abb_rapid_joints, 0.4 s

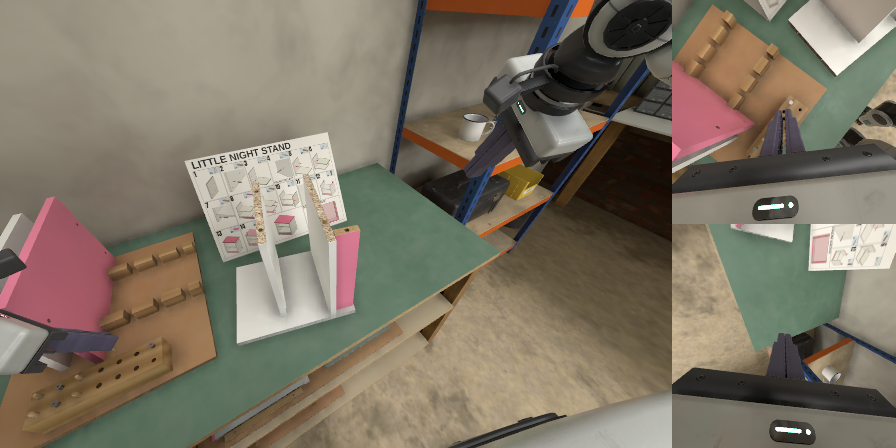R joints 95 72 -66 121 80 -102 -42, 460 -361 363, 46 -14 -87, 88 -3 47, 0. L joints 83 84 -93 124 80 -63 11, 418 326 152, 29 -17 -94, -51 -86 0, 6. Torso joints 399. Base. Head -15 43. Camera 150 -21 593, 70 -19 -69, -26 -97 0
T_ROB_R: MoveAbsJ [95.4,72.0,-65.9,121.1,79.8,-101.7,-41.5], vmax, fine, tool0;
T_ROB_R: g_MoveTo 0.0;
T_ROB_L: MoveAbsJ [83.5,83.8,-93.1,123.9,80.0,-63.1,11.3], vmax, fine, tool0;
T_ROB_L: g_MoveTo 6.0;
Set_torso [399.1];
Set_base [0.0,0.0,0.0];
Set_head [-14.9,43.4];

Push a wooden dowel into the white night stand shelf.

T_ROB_R: MoveAbsJ [96.0,72.1,-66.4,121.0,80.0,-101.6,-41.6], vmax, fine, tool0;
T_ROB_R: g_MoveTo 5.0;
T_ROB_L: MoveAbsJ [95.1,71.7,-93.6,128.8,82.8,-72.3,28.7], vmax, fine, tool0;
T_ROB_L: g_MoveTo 0.0;
Set_torso [398.0];
Set_base [0.1,-0.1,0.0];
